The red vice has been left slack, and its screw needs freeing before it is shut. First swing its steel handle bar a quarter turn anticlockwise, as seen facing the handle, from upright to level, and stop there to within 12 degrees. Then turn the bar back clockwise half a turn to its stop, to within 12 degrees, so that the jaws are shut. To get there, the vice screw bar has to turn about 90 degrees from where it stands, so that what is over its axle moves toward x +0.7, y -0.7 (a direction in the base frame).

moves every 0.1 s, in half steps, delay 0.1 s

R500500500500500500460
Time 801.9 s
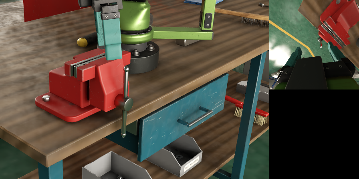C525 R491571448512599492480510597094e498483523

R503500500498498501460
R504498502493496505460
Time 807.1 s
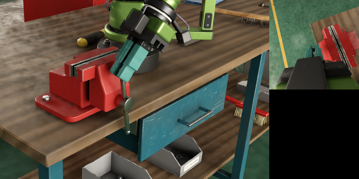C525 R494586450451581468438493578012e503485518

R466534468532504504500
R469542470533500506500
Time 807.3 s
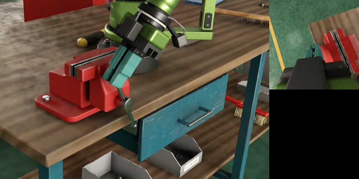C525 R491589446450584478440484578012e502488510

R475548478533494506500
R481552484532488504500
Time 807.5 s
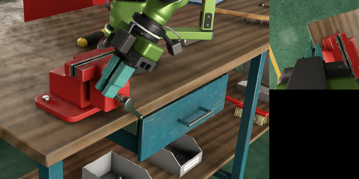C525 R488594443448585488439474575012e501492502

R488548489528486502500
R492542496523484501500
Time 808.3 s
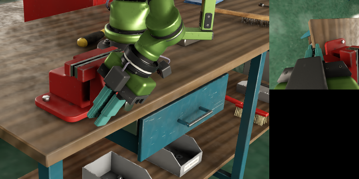C525 R486604441448585500431458559012e500498492

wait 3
R500496503500504500500
R500490503496506498500
R502476503492514496500
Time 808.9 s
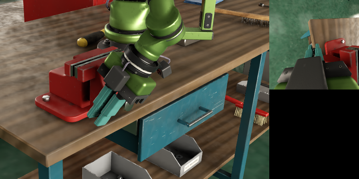C525 R486603441448585500432459561012e500498493

R505464507487520492500
R511454512482520488500
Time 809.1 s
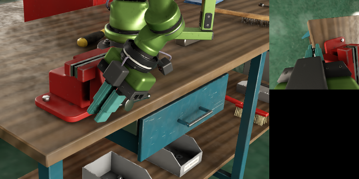C525 R486600442450587499436463567012e500496495

R515448519479518483500
R524448527476514480500
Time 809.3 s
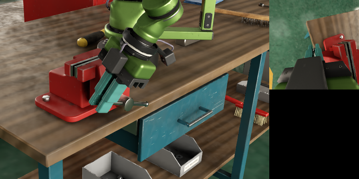C525 R488595443455589495438473574012e499492502

R531450534475506478500
R539460541478498479500
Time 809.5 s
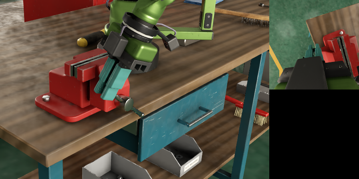C525 R491590446463592488438485577012e499487511

R543468548483492483500
R545482551486486488500
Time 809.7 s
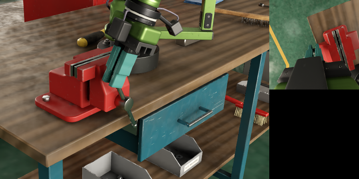C525 R495587451469593480436495577012e500484521

R547494553490480490500
R545508554498478497500
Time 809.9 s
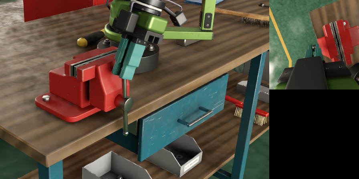C525 R500586456474593474431501572012e501482529

R544522552502478503500
R540536550508482509500
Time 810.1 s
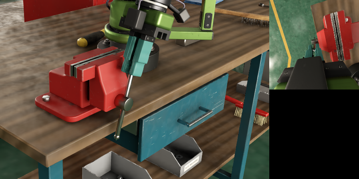C525 R504588461476593472425501567012e502482532

R534546545512486511500
R525554536515494514500
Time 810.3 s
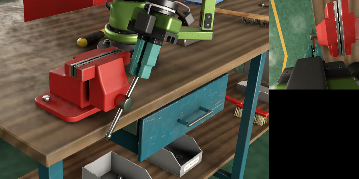C525 R508592466473593474422495562012e503482530

R518558529514500517500
R510552518513504515500
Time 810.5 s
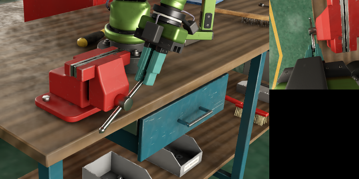C525 R510598468468592477422488562012e504484522

R504544512511508512500
R500530507507508507500e501518448
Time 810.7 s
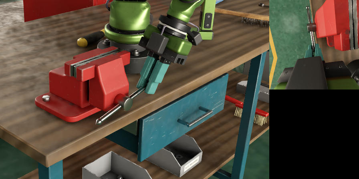C525 R510603469463591481424482563012e505486515

R501520504505506504500
R500510503
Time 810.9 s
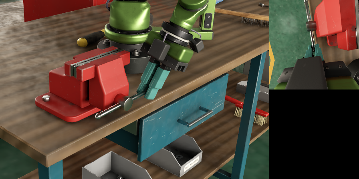C525 R510605470461590483426480564012e505487511

hold
hold
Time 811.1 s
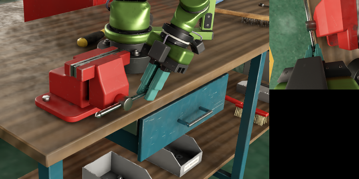C525 R510605470460590484426479564012e505487511

R500506503502500499526
hold
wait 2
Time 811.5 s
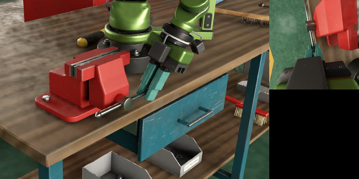C525 R510605470460591484426479564025e505488510

hold
hold
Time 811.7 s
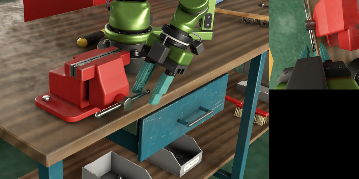C525 R510605470461591485426479564038e505488510

R504490499
R510476500
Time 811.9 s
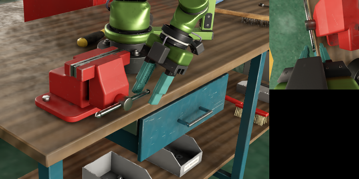C525 R510605470461591485426479564038e505487511

R520454494500500500523
R536428485
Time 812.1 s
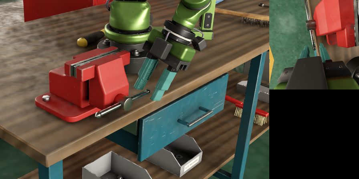C525 R512600470461591485426479564038e505486514

R548412474500500500540
R555412464500500500540
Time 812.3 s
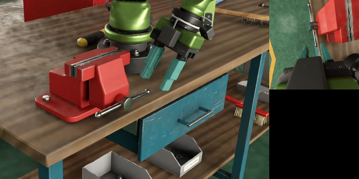C525 R517591467461591484426479564058e505484519

R548428464500500500536
R534452472
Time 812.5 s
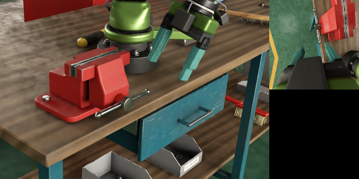C525 R523583463461591484426479564087e505484520

R519474482
R507490493
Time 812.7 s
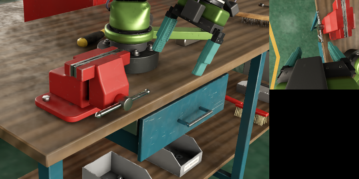C525 R525580461461591485426479564094e506484520

R502498499
hold
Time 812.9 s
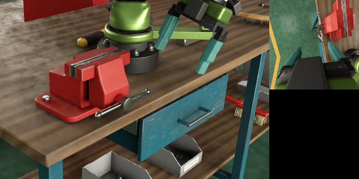C525 R525579461461591485426479564094e506484520

hold
hold
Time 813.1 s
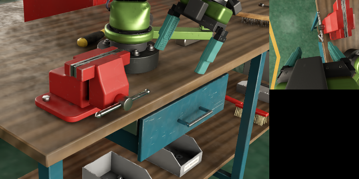C525 R525579461461591484426479564094e506484520

hold
hold
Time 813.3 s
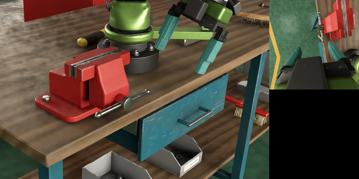C525 R525579461461591484426479564094e506484520

hold
hold
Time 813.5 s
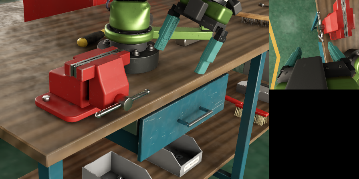C525 R525579461461591484426479564094e506484520

done
